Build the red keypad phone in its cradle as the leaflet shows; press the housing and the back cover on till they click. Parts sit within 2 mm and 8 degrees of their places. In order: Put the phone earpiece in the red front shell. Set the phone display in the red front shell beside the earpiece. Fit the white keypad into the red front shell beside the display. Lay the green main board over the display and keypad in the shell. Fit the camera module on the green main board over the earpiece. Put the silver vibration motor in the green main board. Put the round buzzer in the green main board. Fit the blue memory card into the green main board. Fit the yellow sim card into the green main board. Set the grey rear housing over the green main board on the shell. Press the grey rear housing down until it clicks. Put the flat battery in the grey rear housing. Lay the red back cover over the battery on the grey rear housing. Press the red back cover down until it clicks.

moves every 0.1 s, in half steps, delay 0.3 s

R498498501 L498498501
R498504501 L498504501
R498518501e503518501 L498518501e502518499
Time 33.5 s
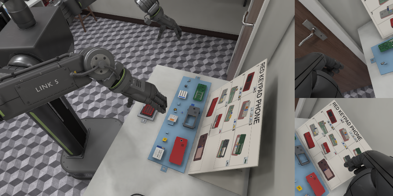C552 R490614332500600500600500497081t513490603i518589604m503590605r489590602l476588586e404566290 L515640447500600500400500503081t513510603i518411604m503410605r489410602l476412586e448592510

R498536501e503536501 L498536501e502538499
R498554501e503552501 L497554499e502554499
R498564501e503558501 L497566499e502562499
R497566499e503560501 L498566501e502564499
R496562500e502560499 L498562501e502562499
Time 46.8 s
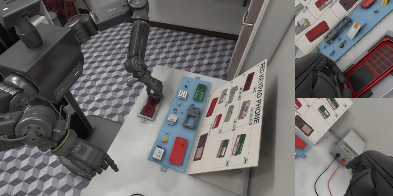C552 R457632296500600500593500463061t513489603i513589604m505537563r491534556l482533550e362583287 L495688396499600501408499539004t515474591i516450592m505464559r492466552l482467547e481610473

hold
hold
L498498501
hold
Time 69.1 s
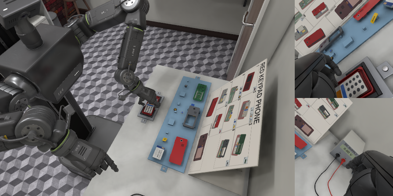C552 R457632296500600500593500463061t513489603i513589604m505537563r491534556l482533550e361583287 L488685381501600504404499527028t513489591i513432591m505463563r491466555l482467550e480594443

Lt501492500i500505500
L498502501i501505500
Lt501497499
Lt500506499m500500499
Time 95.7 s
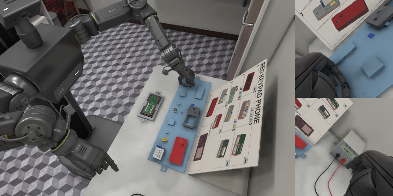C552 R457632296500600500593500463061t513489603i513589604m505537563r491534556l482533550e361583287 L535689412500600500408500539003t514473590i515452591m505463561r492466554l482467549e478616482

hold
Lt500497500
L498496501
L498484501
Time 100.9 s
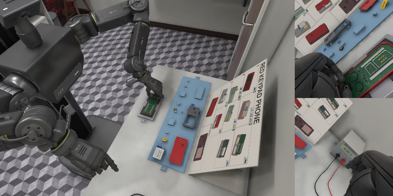C552 R457632296500600500593500463061t513489603i513589604m505537563r491534556l482533550e362583287 L495687395500600500408500540008t515475591i515446592m505464562r492466555l482467549e481615475

hold
L512486493500516500500t500501500i500498500
L528476480500532500500
L553474464500554500500e496474497
L573480449500570500500t500501500
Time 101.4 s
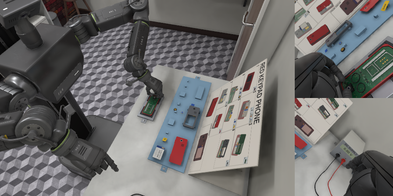C552 R457632296500600500593500463061t513489603i513589604m505537563r491534556l482533550e362583287 L495685395500600500408500540007t514475591i515446592m505464562r492466555l482467550e481614475

L588488439498580501500
L596492434498584501500
L602496432497584499500
L601500430495582496500
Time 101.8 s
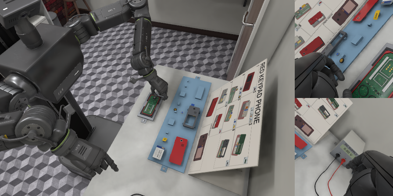C552 R457632296500600500593500463061t513489603i513589604m505537563r491534556l482533550e362583287 L502683390500600501420499561009t514476591i515444592m505463562r492466555l483467550e480611475

L588514439494576497500
L566526451494566497500
L538526470495546498500
L516518487
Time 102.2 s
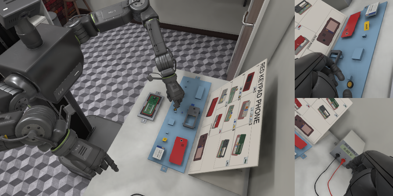C552 R457632296500600500593500463061t513489603i513589604m505537563r491534556l482533550e362583287 L517682380499600503456497590010t514476591i515444592m505463562r492466555l483467550e483611465

L504508498497510499500
L498502501
hold
hold
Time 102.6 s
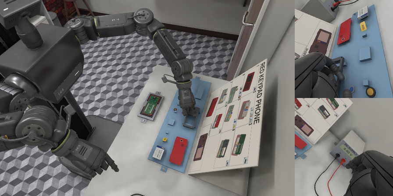C552 R457632296500600500593500463061t513489603i513589604m505537563r491534556l482533550e361583287 L526686373500600500484500599010t514476591i515444592m505463562r492466555l483467550e486623457

L498510501
L498520501
L498524501
L499522503
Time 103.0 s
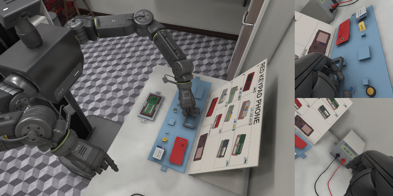C552 R457632296500600500593500463061t513489603i513589604m505537563r491534556l482533550e361583287 L526686373500600500485500599010t514476591i515444592m505463562r492466555l483467550e486624457

L499516503
hold
L498502501
hold
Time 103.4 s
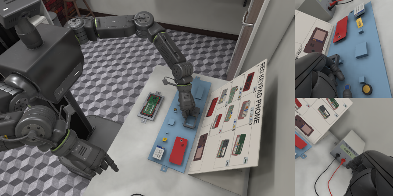C552 R457632296500600500593500463061t513489603i513589604m505537563r491534556l482533550e361583287 L526690373500600500485500599010t514476591i515444592m505463562r492466555l483467550e486626456

hold
Lt500495500i500506500
hold
Li501506500
Li501506500
Li501506500
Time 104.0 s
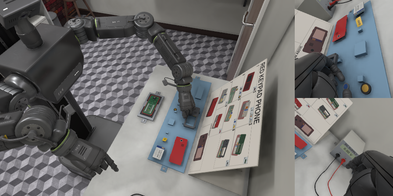C552 R457632296500600500593500463061t513489603i513589604m505537563r491534556l482533550e361583287 L526691373500600500485501599006t514474591i515447592m506464562r492466555l483467550e486627456

Lt500502499i500502499
Lm500500499r500500499l500500499
Lm500500498r500500498l500500498
Lt500498499i500502499
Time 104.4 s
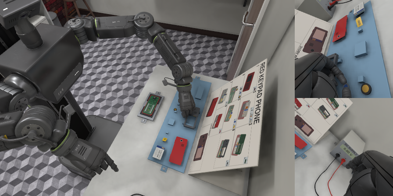C552 R457632296500600500593500463061t513489603i513589604m505537563r491534556l482533550e361583287 L526690373500600500485500599002t514473591i516453593m506464562r492466555l483467550e486627456

Lm500500498
Lr500500499l500500499
hold
hold
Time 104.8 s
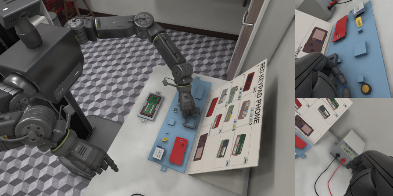C552 R457632296500600500593500463061t513489603i513589604m505537563r491534556l482533550e361583287 L526691373500600500485500599003t514474590i516453591m506463561r492466553l482467548e486627456

hold
L497486504
L494472506e502480504
L475456513500502500500e498466522
L452450524e495458541
L423458539e489452563
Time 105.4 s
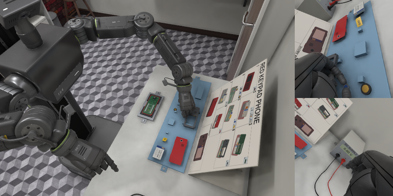C552 R457632296500600500593500463061t513489603i513589604m505537563r491534556l482533550e361583287 L526690373500600500485500599003t514474590i515453592m506463560r492466553l482467548e486627456

L402470550500502500500
L386486559
L380494560501504502500
L384502558e473476572
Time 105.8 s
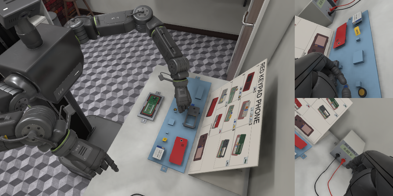C552 R457632296500600500593500463061t513489603i513589604m505537563r491534556l482533550e361583287 L521684376501600500486500599003t514474590i515453592m506463559r492466553l482467548e485620462

L392508553e474482562
L414518542e481492544
L437524531499502503500e487502527
L462520518e494506514
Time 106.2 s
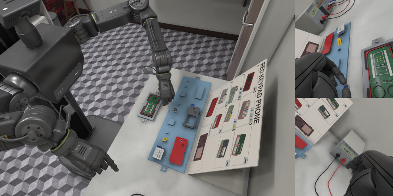C552 R457632296500600500593500463061t513489603i513589604m505537563r491534556l482533550e361583287 L503682385501600500487500599002t514473590i515453592m506463559r492466553l482467548e481614475

hold
hold
hold
hold
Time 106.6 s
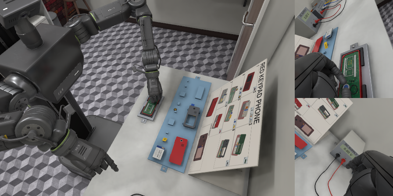C552 R457632296500600500593500463061t513489603i513589604m505537563r491534556l482533550e362583287 L491685390500600500488500599002t514473590i515453592m506463559r492466553l482467548e478613482

hold
L498502501
L499506503
L499508503
L499508503
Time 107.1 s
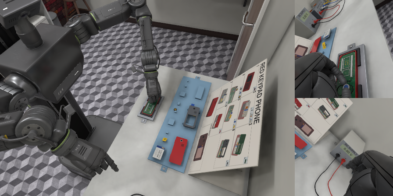C552 R457632296500600500593500463061t513489603i513589604m505537563r491534556l482533550e362583287 L491686391500600500488500599002t514473590i515453592m506463559r492466553l482467548e478614482

L498506501
hold
hold
hold
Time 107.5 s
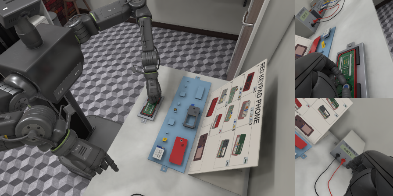C552 R457632296500600500593500463061t513489603i513589604m505537563r491534556l482533550e362583287 L491687391500600500488500599002t514473590i515453592m506463559r492466553l482467548e478614482

hold
Lt500499500i500501500
Lt500501500i500499500
Lt500502500i500498500
Lt500503500i500497500
Li499494500m500500501r500500501l500500501
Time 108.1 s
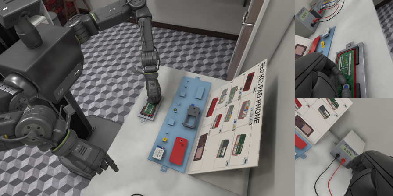C552 R457632296500600500593500463061t513489603i513589604m505537563r491534556l482533550e362583287 L491687391500600500488500599002t514473590i515453592m506463559r492466553l482467548e478615482

Lt500500501m500500502r500500502
Lt500499500i499496500m500500502l500500501
L498498501l500500501
L498492501m500500501r500500501l500500501
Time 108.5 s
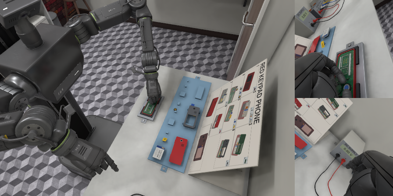C552 R457632296500600500593500463061t513489603i513589604m505537563r491534556l482533550e362583287 L491687391500600500488500599007t514476590i515450592m506463560r492466553l482467548e478615482

L498484501l500500501
hold
L496490502
hold
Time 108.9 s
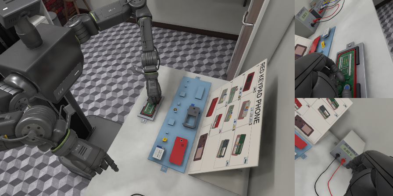C552 R457632296500600500593500463061t513489603i513589604m505537563r491534556l482533550e362583287 L491687391500600500488500599008t514475590i515446592m506463562r492466555l482467549e478614482

hold
hold
L513486495500482500500t500503501i500497500
L530476488500462500500
L551474477500440500500t500502500
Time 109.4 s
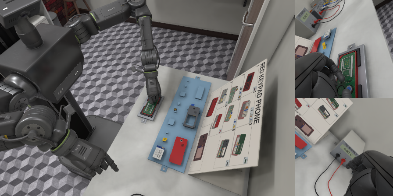C552 R457632296500600500593500463061t513489603i513589604m505537563r491534556l482533550e362583287 L490685391500600500488500599008t514475590i515446592m506463562r492466555l482467550e478614482

L567480468499426498500
L578488463499418498500
L584494462499416498500e525506432
L586500461499414498500e525508425
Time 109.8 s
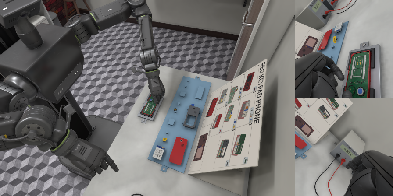C552 R457632296500600500593500463061t513489603i513589604m505537563r491534556l482533550e362583287 L496682389499600500468500595012t514478591i515443592m506463562r492466555l482467550e478612481

L584506462499416498500e524510419
L573518467501418497500e522520415
L558530473501426497500e518524420
L536526483501448497500
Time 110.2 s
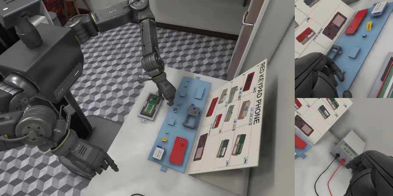C552 R457632296500600500593500463061t513489603i513589604m505537563r491534556l482533550e362583287 L509682383499600500429499570012t514478590i515443592m506463562r492466555l482467550e482613472

L519516492
L506506499499488498500
hold
hold
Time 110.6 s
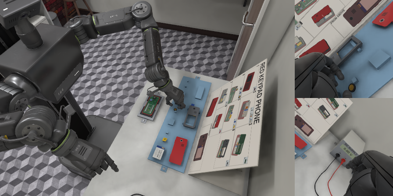C552 R457632296500600500593500463061t513489603i513589604m505537563r491534556l482533550e361583287 L518685379499600500409499542012t514478590i515443592m506463562r492466555l482467550e485616459

hold
L498510501
L498520501
L498524501
L498522501
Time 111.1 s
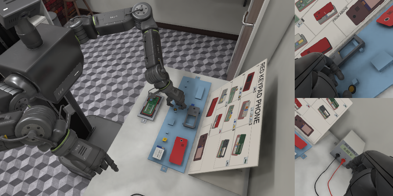C552 R457632296500600500593500463061t513489603i513589604m505537563r491534556l482533550e361583287 L519686378500600500407500537012t514478590i515443592m506463562r492466555l482467550e485617458

L498516501
hold
hold
hold
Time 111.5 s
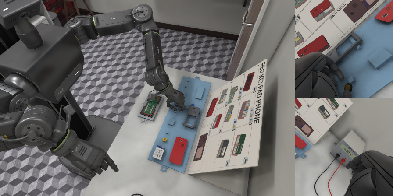C552 R457632296500600500593500463061t513489603i513589604m505537563r491534556l482533550e361583287 L519690378500600500407500537012t514478590i515443592m506463562r492466555l482467550e485619457

Lt501498500i500503500
Lt500495500i500505500
Lt500496500i500505500
Lt500497500i500505500
Li500505500
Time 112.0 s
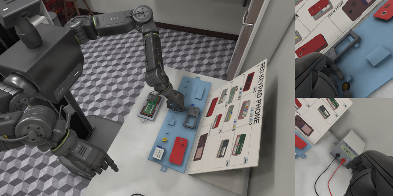C552 R457632296500600500593500463061t513489603i513589604m505537563r491534556l482533550e361583287 L519691378500600500407500537011t514477590i515444592m506463562r492466555l482467550e485619457

Lt500498500i500505500
Lt500501499i500501499
Lm500500498r499500498l500500499
Lt501498499i501502499l500500498
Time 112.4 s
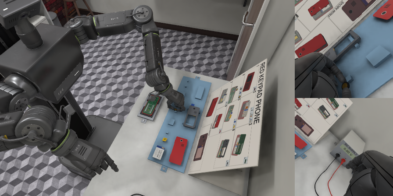C552 R457632296500600500593500463061t513489603i513589604m505537563r491534556l482533550e361583287 L519691378500600500407500537004t514473590i515449592m506463562r492466555l482467550e485619457

Lm500500497r500500498
Li500503500r500500498l501500498
hold
hold
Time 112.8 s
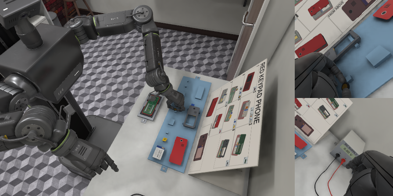C552 R457632296500600500593500463061t513489603i513589604m505537563r491534556l482533550e361583287 L519691378500600500407500537005t514474590i515451591m506463560r491466554l482467549e485619457

Lt500498499
hold
L499492503
L499480503
L489464506
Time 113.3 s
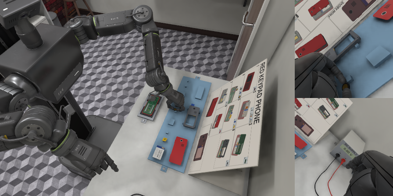C552 R457632296500600500593500463061t513489603i513589604m505537563r491534556l482533550e361583287 L519691378500600500407500537004t515474590i515451592m506463559r492466552l482467547e485619457

L472452515
L446454527500502500500e492468532
L420466541
L406482549500504500500
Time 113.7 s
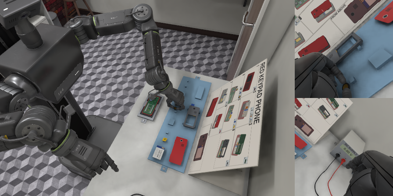C552 R457632296500600500593500463061t513489603i513589604m505537563r491534556l482533550e361583287 L518687378500600500407500537004t515474590i515451592m506463559r492466552l482467547e485618458

L402496550
L415510544
L434520533501502502500e495508521
L457524521501502502500
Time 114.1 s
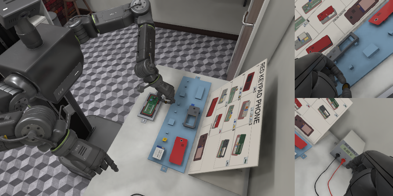C552 R457632296500600500593500463061t513489603i513589604m505537563r491534556l482533550e361583287 L506682384501600499408501538004t515474590i515451592m506463559r492466552l482467547e484614465

hold
L489508506
hold
hold
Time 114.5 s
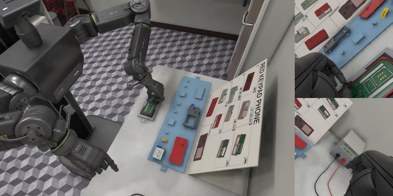C552 R457632296500600500593500463061t513489603i513589604m505537563r491534556l482533550e362583287 L496685389500600500408501539004t515474590i515451592m506463559r492466552l482467547e483615470

hold
L499502503
L499504503
L499508503
L498508501
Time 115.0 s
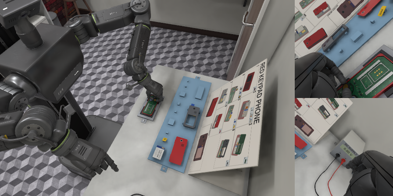C552 R457632296500600500593500463061t513489603i513589604m505537563r491534556l482533550e362583287 L495686389500600500408500540004t515474590i515451592m506463559r492466552l482467547e483616470

hold
L498502501
hold
hold
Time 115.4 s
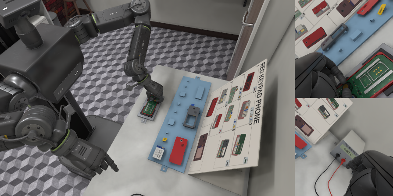C552 R457632296500600500593500463061t513489603i513589604m505537563r491534556l482533550e362583287 L496687390500600500408500540004t515474590i515451592m506463559r492466552l482467547e483616470

Lt500499500i500501499
Lt500499500i500501500
Lt500501500i500499500
Lt500502500i500498500
Lt500503500i500496500
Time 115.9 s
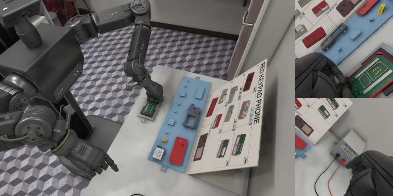C552 R457632296500600500593500463061t513489603i513589604m505537563r491534556l482533550e362583287 L495687390500600500408500540004t515474590i515451592m506463559r492466552l482467547e483617470

Lt500503500i499494500m500500502r500500502l500500501
Lt500501500m500500503
Ll500500501
L498494501t500499500r500500502l500500501
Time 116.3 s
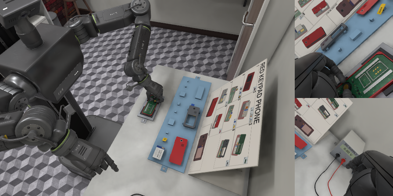C552 R457632296500600500593500463061t513489603i513589604m505537563r491534556l482533550e362583287 L495687390500600500408500540008t515477590i515448592m506463559r492466552l482467547e483617470

L498488501m500500501l500500501
L498484501l500500501
Ll500500501
hold
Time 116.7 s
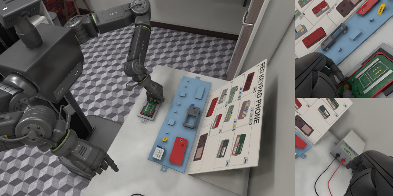C552 R457632296500600500593500463061t513489603i513589604m505537563r491534556l482533550e362583287 L495687389500600500408500540010t514477590i514445592m506463561r492466555l482467548e483616470

hold
hold
L518486499t500501500i500499499
L541476496
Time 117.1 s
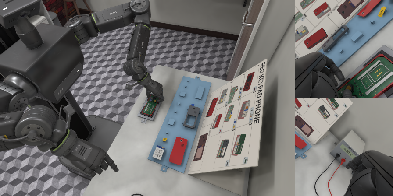C552 R457632296500600500593500463061t513489603i513589604m505537563r491534556l482533550e362583287 L495685389500600500408500540010t514477590i514444592m506464562r492466555l482467550e482616470

L578474492i500499500e499484494
L605480489t500501500e501488490
L627488486e506496477
L637494485e509502466
L641500483
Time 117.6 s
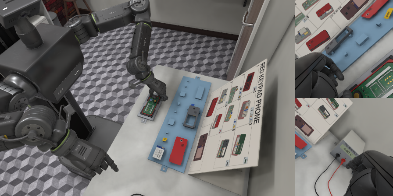C552 R457632296500600500593500463061t513489603i513589604m505537563r491534556l482533550e362583287 L501683389500600500408500540011t514477590i514444591m506464562r492466555l482467550e482614470

L639506484
L619518486
L593530491
L557526496
